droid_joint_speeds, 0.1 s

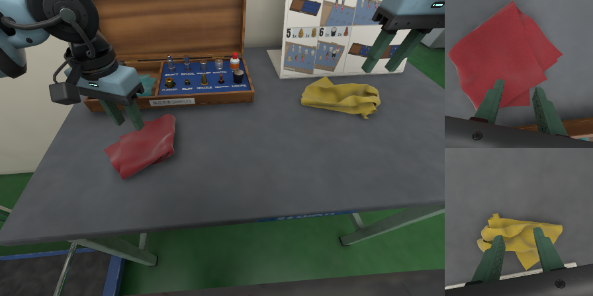R joints 151 50 -100 83 -76 102 -147, 572 -352 151, 0 -1 -100, 0 100 -1, 40. L joints 142 38 -99 99 -77 89 -142, 536 179 62, -1 -1 -100, 37 93 -1, 40. Torso joints 261. Base. Head -4 53. Camera 231 -5 353, 60 -4 -80, -7 -100 0

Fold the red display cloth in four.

[0.00, 0.00, 0.00, 0.00, 0.00, 0.00, 0.00, 0.64, -0.11, 0.16, 0.02, 0.06, -0.01, -0.08, -0.32, 0.64, 0.000, 0.000, 0.000, 0.00, 0.00, 0.00]
